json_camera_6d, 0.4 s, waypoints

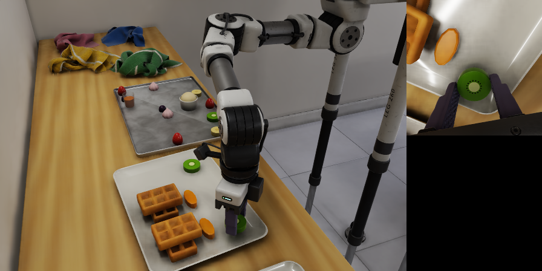R 66 169 732, 1 83 55, 41 -51 75, 43. Base. Camera 583, -2 -84 -55
{"arm": {"position": [0.066, 0.169, 0.732], "rotation": [-0.910, -0.219, 0.352, 0.415, -0.509, 0.754], "gripper": 0.043}, "base": [0.000, 0.000, 0.000]}

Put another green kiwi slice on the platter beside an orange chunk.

{"arm": {"position": [0.067, 0.171, 0.735], "rotation": [-0.910, -0.217, 0.352, 0.414, -0.507, 0.756], "gripper": 0.043}, "base": [0.000, 0.000, 0.000]}
